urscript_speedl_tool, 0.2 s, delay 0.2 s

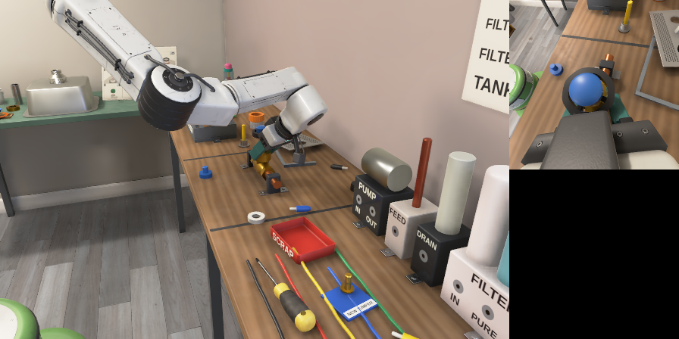R 15 417 1035, -47 71 53, 75 0 66, 45. Camera 497, -1 41 91, 100 1 0

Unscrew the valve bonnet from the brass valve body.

speedl(in_tool([0.002, 0.001, 0.001, 0.00, 0.00, 0.00]), a=5)
rq_move(98)
